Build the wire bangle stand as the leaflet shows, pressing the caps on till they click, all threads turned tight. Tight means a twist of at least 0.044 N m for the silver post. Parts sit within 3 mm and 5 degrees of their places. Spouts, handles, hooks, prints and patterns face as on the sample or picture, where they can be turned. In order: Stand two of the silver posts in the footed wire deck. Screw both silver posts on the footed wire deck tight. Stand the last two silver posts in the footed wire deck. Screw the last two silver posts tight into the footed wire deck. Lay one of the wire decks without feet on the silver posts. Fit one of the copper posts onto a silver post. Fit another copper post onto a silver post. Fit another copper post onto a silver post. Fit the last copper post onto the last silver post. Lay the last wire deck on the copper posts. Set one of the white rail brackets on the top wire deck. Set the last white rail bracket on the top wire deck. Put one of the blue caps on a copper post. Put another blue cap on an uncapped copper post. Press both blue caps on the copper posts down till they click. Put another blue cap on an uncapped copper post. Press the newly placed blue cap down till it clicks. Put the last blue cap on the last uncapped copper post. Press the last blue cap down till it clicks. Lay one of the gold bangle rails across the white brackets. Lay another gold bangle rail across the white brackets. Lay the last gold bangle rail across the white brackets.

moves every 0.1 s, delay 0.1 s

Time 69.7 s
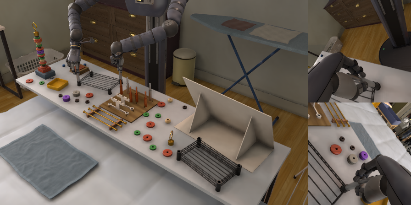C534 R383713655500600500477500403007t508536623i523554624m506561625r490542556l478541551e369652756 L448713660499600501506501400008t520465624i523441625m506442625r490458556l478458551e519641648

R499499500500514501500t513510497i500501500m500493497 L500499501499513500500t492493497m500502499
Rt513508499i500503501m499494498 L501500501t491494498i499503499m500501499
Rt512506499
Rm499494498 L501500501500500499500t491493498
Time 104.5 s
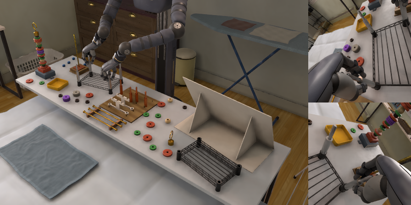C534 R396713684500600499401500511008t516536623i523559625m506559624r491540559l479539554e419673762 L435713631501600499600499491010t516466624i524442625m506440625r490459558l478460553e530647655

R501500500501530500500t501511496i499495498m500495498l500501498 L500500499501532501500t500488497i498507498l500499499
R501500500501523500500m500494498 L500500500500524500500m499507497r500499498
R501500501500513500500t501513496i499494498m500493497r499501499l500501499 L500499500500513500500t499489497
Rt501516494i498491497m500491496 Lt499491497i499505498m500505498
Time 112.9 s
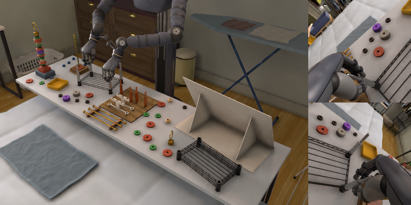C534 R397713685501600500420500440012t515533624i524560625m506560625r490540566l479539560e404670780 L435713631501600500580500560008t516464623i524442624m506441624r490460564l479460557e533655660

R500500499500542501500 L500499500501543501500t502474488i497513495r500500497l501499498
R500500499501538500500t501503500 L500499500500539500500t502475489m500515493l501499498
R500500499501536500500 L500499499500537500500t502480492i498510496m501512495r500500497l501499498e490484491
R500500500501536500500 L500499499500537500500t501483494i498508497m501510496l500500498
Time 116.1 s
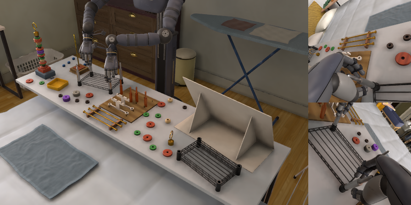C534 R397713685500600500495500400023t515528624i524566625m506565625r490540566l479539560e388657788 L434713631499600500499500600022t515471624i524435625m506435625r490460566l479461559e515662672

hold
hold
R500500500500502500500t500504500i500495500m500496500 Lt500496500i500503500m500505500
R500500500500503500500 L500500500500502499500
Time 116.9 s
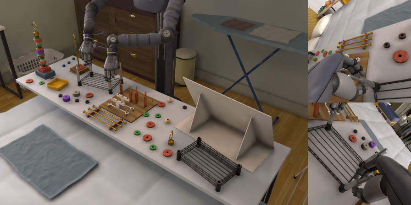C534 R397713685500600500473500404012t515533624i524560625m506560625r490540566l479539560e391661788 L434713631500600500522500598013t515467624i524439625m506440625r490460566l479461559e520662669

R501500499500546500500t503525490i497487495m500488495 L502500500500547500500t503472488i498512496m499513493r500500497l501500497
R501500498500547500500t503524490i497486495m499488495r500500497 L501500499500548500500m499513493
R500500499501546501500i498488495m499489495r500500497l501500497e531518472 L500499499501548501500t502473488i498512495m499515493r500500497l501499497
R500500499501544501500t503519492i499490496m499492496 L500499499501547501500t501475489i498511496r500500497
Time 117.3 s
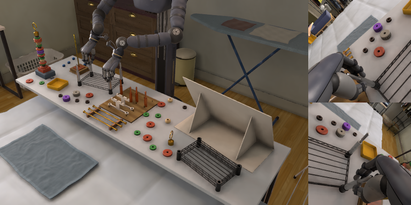C534 R397713685500600500420500441008t515535623i523559625m505558624r490540562l479539556e404671780 L435713631501600500579500561008t517464623i523441624m505441624r490460563l479461556e533656661

R500500499501541500500t502516494i499492497m500494497r500500497 L500499499500543501500t501478490i498510496m500513494l500500498
R500500499500538500500t502513496i498494498m500495498r500500497l500500498 L500499500500539500500t500480492i499508497m500511495r500500497l500500498
R500500500500536500500t502510497i498495498m501496498l500500498 L500500500501537500500t499484494i499506498m500509496l500500498e490484490
R500500500501536500500t502509497m501497498r500501497 L500500500501537500500t499486495m500508497r500499497l500499498
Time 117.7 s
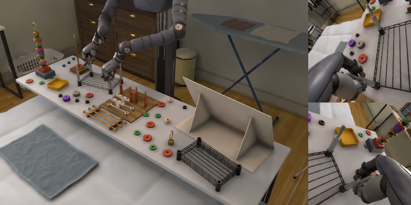C534 R397713685500600499400500493009t515535623i523559625m506558624r491540559l479539553e416674767 L435713631501600500600499507008t517464623i523441624m506441625r490460559l479460554e532648655

R500500500501536500500t501507498i499496499m500498499l500501498e520494467 L500500500500537500500t498488496i499505499m500507497l500499498
R500500500501532500500t501506498i500496499m500498499 L500499500500534501500t498489496i499504499r500499498
R500500500501527500500t501509498i499494499m500496499r499501499 L499499500500529501500l500499499
R500500500501518500500t501511497i499494498l500501499 L499499500500519500500t498489496r500499499l500499499
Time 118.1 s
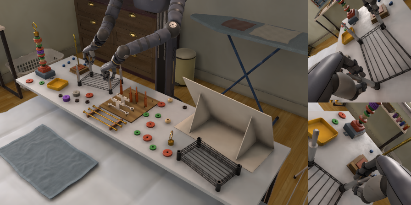C534 R397713684500600500408500540010t515534623i524559625m506559624r490541557l479540552e424671755 L435713631500600500591500459009t516465624i523441625m506441625r490459557l478459552e522646656

Rt501512497i499493498m500495498r499501499
Rt501510497i499494498r500502499l500501500 Lt499488496r499499499
Rt501508498m500496499l500501500 L500499501500500500500t499487496i500505498m500508497r499499499
Rt501506498i499496499m500497499
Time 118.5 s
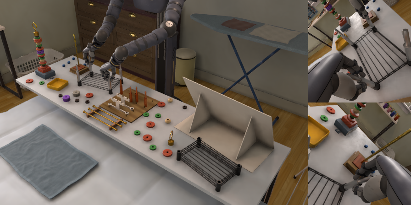C534 R397713684500600500411500546009t515535624i524559625m506559625r490543556l478541551e425670753 L435713631500600500588500453009t515465624i523441625m506441625r490458556l478458551e520646656

Rt501505499
Rt501504499i499497499m500498499 Lt499490497i499503499m500506498
R500500500499499500500t500502500i500499500m500499500 L500500500500499500500t500496499i500501500m500502499
R500500500499497500500t500499500i500501500m500501500 L500500500500497500500t500501500i500499500m500499500
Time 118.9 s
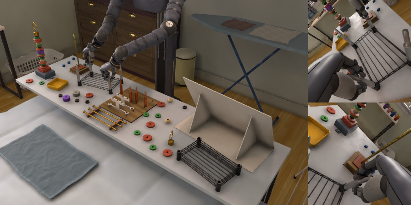C534 R397713684500600500411500545010t515534624i524559625m507559625r490543556l478542551e425670753 L435713631500600500589500453010t515466624i523441624m506441625r490458556l478458551e520646656

R500500500500493500500t500498500i500502500m500502500 L500500500500493500500t500502500i500498500m500498500
R499500500500487500500t500497500i500503500m500504500 L500500500500487500500t500503500i500496500m500497500
R499500500500477500500t500496500i500504500m500505500 L501500499500476500500t500503500i500496500m500496500
R500500500500468500500 L501500500500466500500i500498500
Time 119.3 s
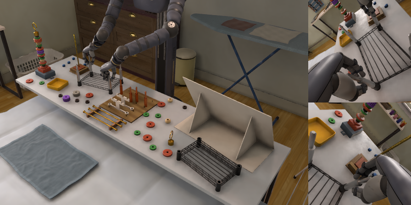C534 R396713684500600500404500527017t515531624i524562626m507563625r490543556l478542551e422672758 L435713631500600500596500473016t515469624i524438624m506438625r490458556l478458551e526647656

R501500501500465500500i500503500r500498504l501498502e477504531 L500500502500463500500t500502500i500499500m500497500r500501502l500501501
R501500501499465500500t500499500l501497503 L499499502500463500500
R500500501499466500500t500499500m500501500r500498507l500498505 L499500501500464500500t500501500i500498501r500502506l501502505e511508504
R499500501500464500500l500499504 L499501501500462500500t500501500m500499500r500501504l501501503
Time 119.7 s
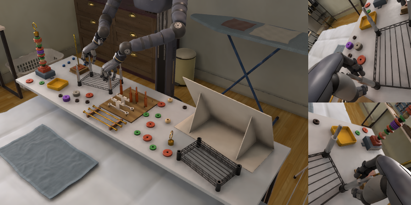C534 R397713684500600500403500476021t515529624i524565626m506565625r490541560l479539554e412673771 L435713631500600500597500525020t515471624i524436625m506435625r490459558l478459553e534648656

R499500500500462500500 L500500500500459500500t500501500l501501506
R500500500500460499500r500500502l501500502e470487529 L500499499500456500500i500499500r500500502
R500500501500457499500r500500502 L499499499500454500500r500500502l500501504
R499499501499455499500r500500502l500500502 L499500499499452500500r500500502l500500502
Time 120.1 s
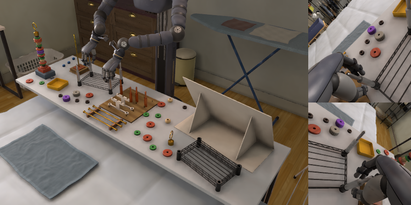C534 R397713685500600501433501425022t515528624i524565626m507566625r490541564l479539557e400668783 L435713631500600501564500577022t515471624i524435625m506434625r490460563l478461558e531656662

R499499500499455499500r500500502l500500502 L499501500499451500500r500500502
R499499500499460500500 L500501500500456499500r500500502
R499499500499468500500 L500501500500465499500r500500502e468502513
R499499500499479499500 L500500500500478499500r500500502
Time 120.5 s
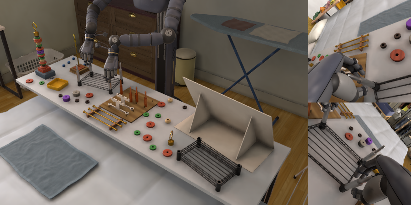C534 R397713685499600500486500401022t515528624i524565626m507566625r490541566l479539559e390659788 L435713631499600500507500600022t515471624i524434625m506434625r490460565l478461559e517661669

R499499499500490499500 L501500500500490499500
hold
hold
hold
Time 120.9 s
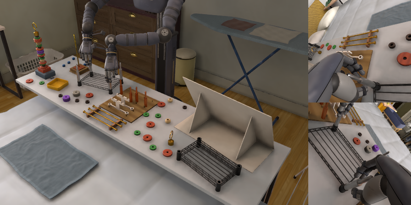C534 R397713685500600500495500400022t515528624i524565626m507566625r490541566l479539559e388657788 L435713631500600500498500600022t515471624i524434625m506434625r490460566l478461559e515661670

R500501500500501500500t500505500i500494500m500496500 L500500500500501500500t500496500i500504500m500505500
R500501500500503500500 L499500500500503500500
R501500500500508500500m500496500 L500500500500508500500i500504500m500505500
R501499500500514500500t500503499i499497499 L501500500500514500500t500501500i500501500m500501500
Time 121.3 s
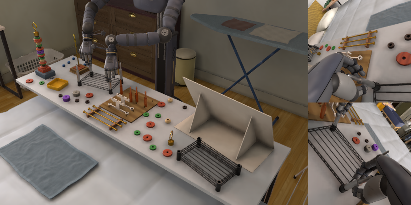C534 R397713685500600500491500400014t515532624i524560626m507562625r490541566l479539559e389658788 L434713631500600500502500600015t515468624i524438625m506438625r490460566l478461559e515661670

R501500500500527500500t501514496i498492498m499494498r500500498l500501498 L501500500500527500500t501489497i499505499m500506498r500500499l501500499
R501500500500539500500t503523491i498488495m499489495r500500497l501500497e522521492 L501500500500539500500t503474490i498513496m499513494r500500497l501500498
R501500499500545501500l501501497 L501500500500545500500t505463482i497518492m499518490l501500497
R500500499501546501500i498488495r500500497l501501497 L501500500500547500500t503468484i498515493m499516491r500500497
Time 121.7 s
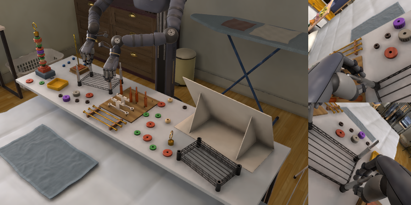C534 R397713685501600500450500414008t514536623i524558625m506560624r490541564l479539557e395664787 L435713631501600500544500590008t516465623i523441625m506441625r490460564l479460558e524660666

R500499499501546500500t503518494i497490497m500492497r500500497 L501499499501547500500t502472487i498513494m500515492r500500497l501500498e524479480
R500499499500545500500t503516494l500500498 L501500500501546500500t501476490i498511496m499513494l500500498
R500500499500542501500t502514495i498491497m500493497r500500497l500500498e528508467 L500500500501542501500t500480492i498509497m500511495r500500497l500500498
R500500500501539501500t502511496i499493497m500495498l500500498 L500500500501539501500t500484494i498507498m499509496l500500498
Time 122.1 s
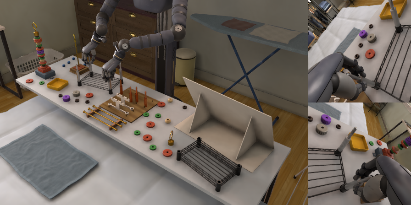C534 R397713684500600499405500469008t514536624i523558625m506560625r490541560l479540554e411673773 L435713631501600500593499536008t516464623i524442624m506441625r490460561l479460555e534650656

R499500500501537500500t502507498i499495498m500497499r500501497l500501498 L500500499500537500500t499488496i499505498m500507497r500499497l500499498e491483490
R499500500501536500500t501505499i499496499m500498499r500501497l500501498 L500500499500536500500t499491497i499504499m500506498r500499497l500499498
R500500500501535500500t501503500i499497500m500499500 L500500499500536500500t499493498i499503499m500505498l500499498
R500500500501531500500t501504499i499497499r499501499 L500499500500532501500r500499498l500499498
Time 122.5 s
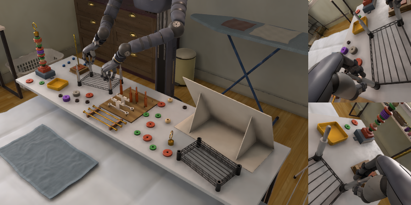C534 R397713684500600499401500516010t515534624i524559625m506560625r490541557l479541552e419673763 L435713631501600500600499490009t516465623i524441625m506440625r490459558l478459553e531645654

R500500500501525500500r499501501l500500501 L500499500500527501500
R500500501501515500500t500503499i500498499m500500499r500500502l500500502 L499499500501516500500t499491498i499504499m500506498r500499499l500499499
R500500501500506500500r500500502l500499502 L499499501500506500500t499490497r500499499
Ri500497499r500499502l501499502 L500499501
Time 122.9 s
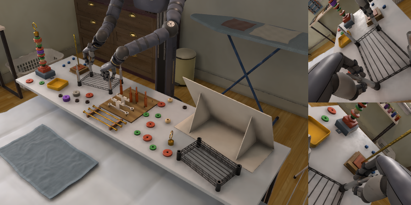C534 R397713684500600500411500546011t515534624i524559625m506560625r490542558l478541553e425671753 L435713631500600500591500460010t516465624i523441625m506441625r490458556l478458551e523645655

Rt500505499i499496499m500498500r500500501 Lt499493498i500502499m500504498r499499499
Rt500507498r500500499l501500500 Lt499495498
Rt500508498i499495499r500501498l500501498 Lt498496499i500501500m500503499r500499500
Rt500504499i499498499r500500499l500500499 Lt499498499m500502499
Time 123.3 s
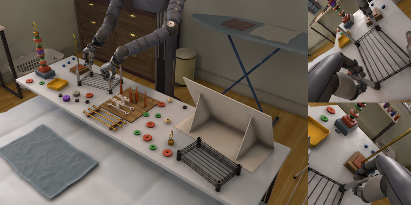C534 R397713684500600500411500546010t515534624i524558626m506560625r490542559l479540553e425671753 L435713631499600500591500459010t515466624i524441625m507440625r490457556l478458551e522645655

R500500501500499500500t501500500i500500499m500500499r500500501l500500501 L500500500500499499500t500499500i499500500m500501500r501500500
R500500501500495500500t500498500i500502500m500502500 L500500500500496499500t501501500i500499500m500499500r500501500
R500500501500490500500t500497500i500503500m500504500 L500500500500491500500t500502500i500497500m500497500
R500500500500482500500t500496500i500504500m500505500e488504516 L501500500500482500500t500503500i500496500m500496500
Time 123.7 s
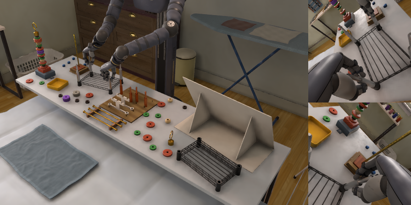C534 R397713684500600500409500541013t515533624i524560625m506561625r490542560l478540554e425671754 L435713631500600500593500463012t516467624i523440625m507439626r490458556l478458551e523645655

R500500500500472500500m500503500 L501501500500471500500t500504500i500496500m500496500
R500500501500464500500i500504500r500499501l500499501 L500500501500464500500t500503500m500497500r500500501l500501501e524507501
R500500501499461500500t500498500r500498503l500500502 L499500502500462500500r500501502e519518509
R500499501499461500500t500499500m500501500r500499505l500500503 L499499501500461501500t500501500i500499500r500502503e512522513
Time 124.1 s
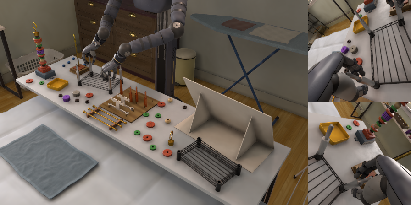C534 R397713684500600501400500499020t515529624i524564625m506565625r490541560l478540555e418673763 L435713631501600500600499505020t515471624i524436625m507435626r490458556l478459551e531647655

R500500500500459500500 L499500500500459500500i500499500r500501506l501502505
R500500500500457500500r500500502e469490534 L499499500500457500500l501501504
R500500501499455499500r500500502l500500501 L499500500499456500500r500500503
R499499501499455499500l500500501 L499500500499455500500r500500502l500500502
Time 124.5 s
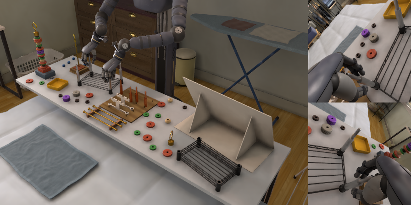C534 R397713685500600501424500435022t515528624i524565625m506566625r490540565l478540557e403670781 L435713631500600500574500567022t515471624i524435625m507434626r490459562l478460556e532657662

R499499500499455499500 L499500500500455500500r500500502
R499499500499456499500 L499500500500455500500l500500502
R499500500499462499500l501499501 L500501500500461499500r500500502
R499499499499471500500e479479503 L500501500500470499500r500500502l500500502
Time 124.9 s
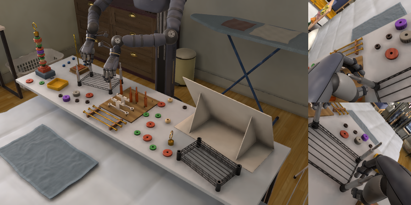C534 R397713685500600500477500403022t515528624i524565625m506566625r490540566l478540558e392661788 L434713631499600500521500598022t515471624i524435625m507434626r490460564l478460558e520663671

R499499499500483500500 L501500500500482499500
hold
Ll501500501
hold
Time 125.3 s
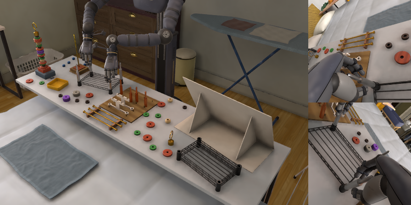C534 R397713685500600500492500400022t515528624i524565625m506566625r490540566l479539559e388657788 L435713631499600500505500600022t515471624i524435625m507434626r490460566l478460559e516664672

Rt500502500i500498500m500499500 Lt500498500i500502500m500503500
Rt500505500i500495500m500496500 Lt500496500i500504500m500506500
R500500500500502500500 L499500500500502500500i500504500
R500500500500506500500t500504500i500496500m500496500 L500500500500507500500t500496500i500504500
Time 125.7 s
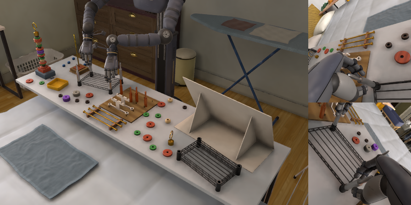C534 R397713685500600500491500400015t515532624i524562625m506563625r490540566l479539559e388658788 L434713631500600500506500600015t516468624i524438625m507439626r490460566l479460560e516664672

R501500500500512500500m500499500 L501500500500512500500t500493498i500503499m499504498r500500499l500500499
R501500499500524500500t501513496i499493498m500495498r500500498l500500499 L501500500500525500500t501484495i499507498m499508496r500500497l500500497e522496488
R501500500500536500500t503524490i498488495m499490495r500500497l500500497 L501500500500539500500
R500500499500543500500t503525489i497488495m499489495 L501500500500547500500t501485494i499507497m500508496r500500497
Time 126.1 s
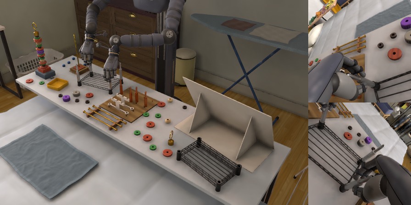C534 R397713685501600500459500409009t515536624i524559625m506561624r490540565l479539558e394663787 L435713631500600500541500591009t516465624i524441625m506441625r490460564l479460557e525662668

R500499499500545501500t503522491r500500497 L501500500500549500500t501484494m500508496r500500497l501500498e529482478
R499499499500544501500t503520492m500490496r500500497l501501498 L501499500500547500500t501482493i498509497m500510496l501499498
R500499499500542500500i498489496l501501498 L500499500501544501500t501480492i498511497m499512495r500500497l501499498
R500499500501539500500t503518493i499490497m500491497r500500497l501501498 L500499500501541501500t501478491i498511496r500500497l500500498
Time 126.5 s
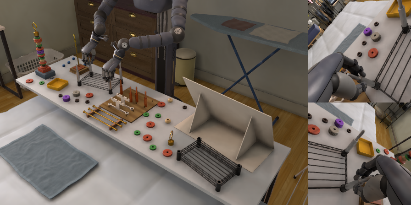C534 R397713684501600499413500451008t514536623i523559625m505560624r490540561l479540555e407672778 L435713631501600500589499545008t516464623i523441625m506441625r490460561l479460555e534654659

R500499500501537501500t503516494i499491497m500492497r500500497l500500498e524505469 L500499500500539501500t501480492i498510496l500500498
R500499500501535501500t502514495i499492497m500493497l500500498 L501499499500538500500t500484494i498507497m501508496r500499497l500500498
R500499500500535500500t502512496i498494498m500494498r500501497l500500498 L500499499500538500500t499486495i499506498m501507497l500499498
R500499500500536500500t502510497i499495498m500495498l500501498 L500499499500539500500t499488496m501506497
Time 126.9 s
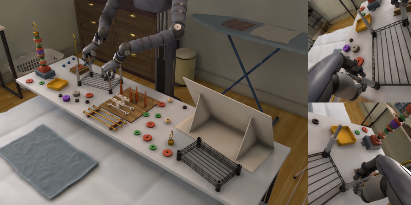C534 R397713684500600499400500502008t515536624i524558625m506560624r491540558l479540553e417673765 L435713631500600499600499490008t516464623i523441625m506441625r491459558l479459552e530649656

R500500500501534500500t502509497m500496498 L500499500500537500500t499489496i499506498r499499499l500499499
R500500500501529500500t501509497r499501499 L500499500501531500500t498490497m500506498r499499499l500499499
R500499501500521500500t501508498i499496499l500501499 L500499501501522500500i499505498
R500499501500510500500t501511496i498495498m500495498r499502499 L500499501500511500500r500499499
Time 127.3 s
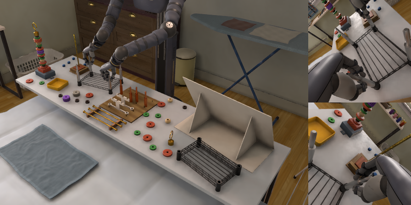C534 R397713684500600500410500543009t515535624i524559625m505560624r490541557l478541551e425671754 L435713631500600500586500448009t516465624i524441625m506441625r490458556l478458551e517646657

Rt502513496i498493498m500494498
Lt499490497
Lt499491497i499504499
Rt501513496 Lt499495498i499502499m500504498
Rt501511496i499494498m500495498 Li499502500
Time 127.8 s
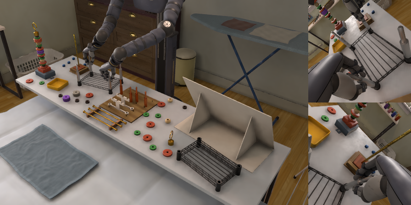C534 R397713684500600500411500545009t515535624i524558625m506560624r490543556l478542551e425671754 L435713631500600500584500446010t516466624i524440625m507440625r490458556l478458551e516646658

Rt501510497i499495498m501496498 L501499500m500503499
Rt501508498 Lt499492498i499504499m500504498
Ri499496499m500497499 Lt499490497i499505498m499506497
Lt499491497
Lt499492498i499504499m500505498
Rt500506498i499497499m500498499 Lt499494498i499503499
Rt500502499i500499499m500499499 Lt500498500i500501500m500502500
R499499501500498500500t500499500i500501500m500501500 L501499501500498500500t500501500i500499500m500499500
R500499501500493500500t500498500i500502500m500502500e493501507 L501499501500493500500t500502500i500498500m500498500
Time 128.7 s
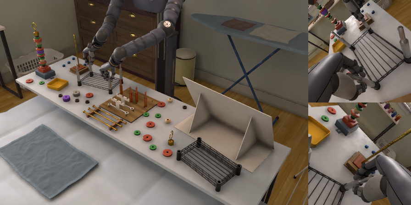C534 R397713684500600500411500545010t515535624i524559625m506560625r490543556l478542551e425671754 L435713631500600500584500446010t515465624i523440625m506440625r490458556l478458551e516646657

R500499502500487500500t500497500i500503500m500503500 L501500501500487500500t500503500i500497500m500497500e518502496
R500500502500478500500t500496500i500504500m500504500 L500500501500476500500t500503500i500497500m500497500
R500500501500469500500m500502500 L500500501500465500500i500497500
R500500501500465500500t500497500i500503500m500501500r500499502l500499502 L500499502500460500500i500499500m500497500r500501501l500501501
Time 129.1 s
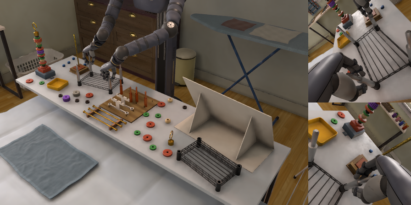C534 R397713685500600500402500521018t515530624i524563625m506564625r490543556l478542551e420673762 L435713631500600500596500471017t515469624i524437625m506437626r490458556l478458551e527648656

R500500500499466500500i500502500m500501500r500499504l500499503 L500499502500461501500t500502500i500499500r500503503l500500503e524506501
R501500500499468500500r501497505l501498506 L499500501500463501500i500499500r500502506l500501504
R500500500500468500500r500499506l500499503e476495527 L499501500500462500500t500502500l501503504
R500500501500467500500r500500504l500499502 L499500500500460500500i500499500l501502505
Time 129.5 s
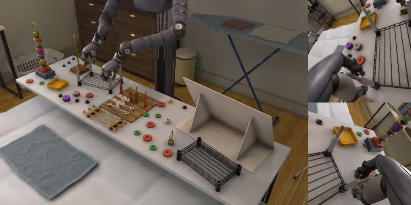C534 R397713685500600500403500477021t514529624i524565625m506565625r490541559l478541554e413673771 L435713632500600500598500519020t515470624i524436625m506434626r490460559l478459554e534650656

R499500501499465499500r500500504l500500502 L499499500500458500500r500500502
R500500501500461499500r500500502 L499499500500454500500r500500502
R500500501500457500500r500500502e469481525 L499500499500451500500r500500502l500500502
R500499500499456500500l500500502 L499500499500449500500r500500502
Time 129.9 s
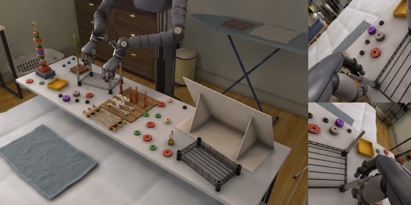C534 R397713685500600501433500426022t514528624i524565625m506565625r490540565l478540557e399667785 L435713632500600500563500578022t515471624i524435625m506434626r490460563l479461558e529659664

R498499500499459499500r500500501 L500501499500451499500r500500502
R498499500499466499500 L500501500499461499500r500500502
R499499500500476499500 L501501501500473499500
R500499499500488499500l501499501 L501500501500486499500
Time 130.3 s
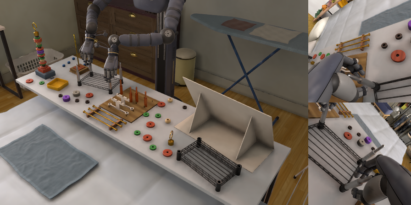C534 R397713685500600500482500402022t514528624i524565625m506565625r490540566l478540559e390659789 L434713632499600500505501600022t515471624i524435625m506434626r490460566l479461560e516662671

R500499499500496500500 L501500500
hold
R500500500
hold
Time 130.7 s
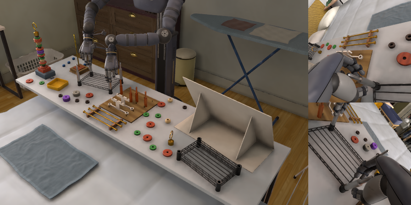C534 R397713685500600500489500401022t514528624i524565625m506565625r490540566l479539560e389658789 L435713632500600500498500600022t515471624i524435625m506434626r490460566l479461560e514662672

hold
R500501500
L500500499
R501501500
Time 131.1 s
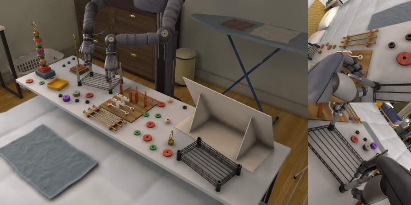C534 R397713685500600500489500401022t514528624i524565625m506565625r490540566l479539560e389658789 L435713632500600500498500600022t515471624i524435625m506434626r490460566l479461560e514662672

hold
hold
R500500500500501500500t501501500i500499500 L500500500500501500500i500501500m500503499
R500500500500503500500t501504500i500496500m501496500 L500500500500503500500t500497500i500504500m500506499
R500499500500507500500 L500500500500507500500
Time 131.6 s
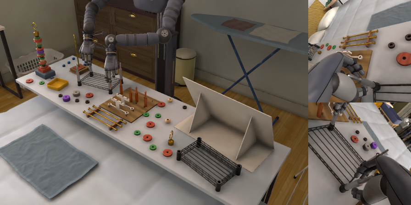C534 R397714685500600500487500401020t515529624i524564625m506565625r490540566l479539560e390659789 L434713631500600500500500600020t515471624i524436625m506437625r490460566l479461560e515662672

R500499500500514500500t500504500i500495500 L500500501500514500500t500497500i500504500m500504500e514498492
R500500500500527500500i500499500m500499500 L501500501500529500500t500497500i500503500
R501500499500538500500t501515495i499493497m499493497r500500498l500500498 L501500500500542500500t500501500i500499500m500499500
R501500499500543500500t500504499i499497500m499498500r500499500l500500499e527522483 L501500500501548500500t501492498i499504499m500504498r500500499l500500499
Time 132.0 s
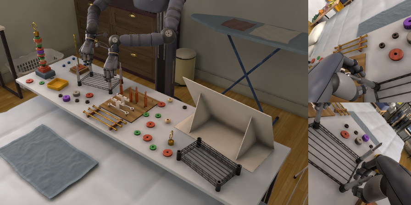C534 R397714685500600500460500408013t515533624i524560625m507562625r490540566l479539560e393663788 L434713631500600499530500595013t515468624i524440625m506440625r490460566l479461560e520662669

R500500499500544501500t502517494i498491497m499493497r500500498l500500498 L501500500501549500500t502480492i498509496m499510495r500500497l500500497
R500500499500543501500t504527488i497486495m499487494r500500497l501500497 L500500500500547500500t504469486i498516494m499515493l501500497e523479479
R500500499501542500500t504528487 L500500500500545501500t503470485i498516493m499515492r500500497
R500500499501539500500t504525489i498487495m500489495r500500497 L501499500501542501500i498516494m500515493r500500497l501499498
